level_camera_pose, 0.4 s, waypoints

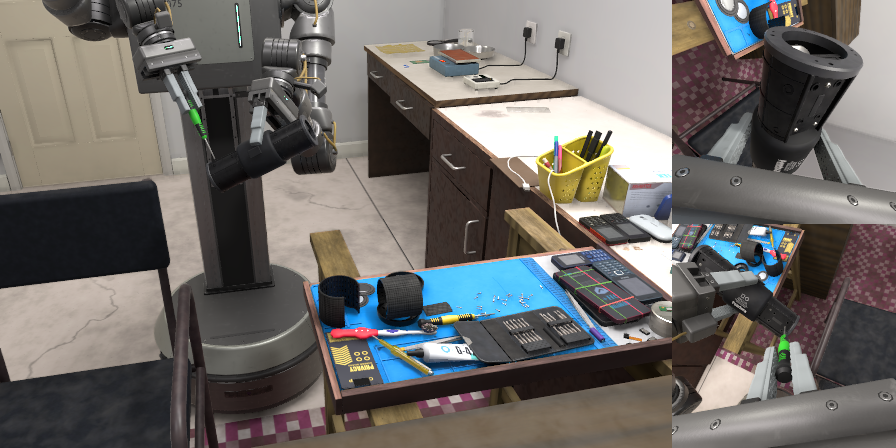R -282 303 1092, 42 81 -41, -71 1 -71, 16. L -138 376 1041, -12 65 -75, -36 -74 -57, 69. Camera 611, -1 46 89, 100 3 0
R430576523542581459429501429016 L466594510488565425464426443069

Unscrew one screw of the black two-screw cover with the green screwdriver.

R430576523542581459429501429000 L465594510489565425464427442050
